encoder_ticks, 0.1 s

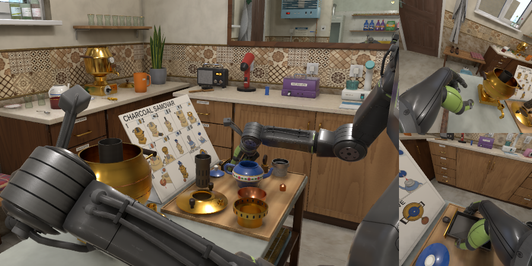R joints 17 29 -3 73 -13 -72 111, 518 -532 786, 46 -8 -88, -18 -98 0, 67, tips 15 7 125, 23 88 126, 7 89 125, -10 40 59, -21 39 54. L joints 35 34 3 79 76 -74 20, 590 295 1038, 7 -81 -58, -100 -9 0, 20, tips 15 -22 124, 15 -71 125, 6 -43 74, -10 -40 66, -21 -39 59. Torso joints 462. Base. Camera 250 688 1279, 30 -91 -28, -95 -32 0
2244,2382,2010,2882,1902,1231,3311,67,15,7,125,23,88,126,7,89,125,-10,40,59,-21,39,54,2445,2440,2080,2951,2911,1209,2280,20,15,-22,124,15,-71,125,6,-43,74,-10,-40,66,-21,-39,59,462,0,0,2048

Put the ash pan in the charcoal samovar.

2243,2385,2015,2894,1909,1220,3304,52,16,30,123,23,76,125,6,78,124,-10,41,57,-21,40,52,2445,2441,2080,2951,2911,1209,2280,20,15,-22,124,15,-71,125,6,-43,73,-10,-40,66,-21,-39,59,461,0,0,2048
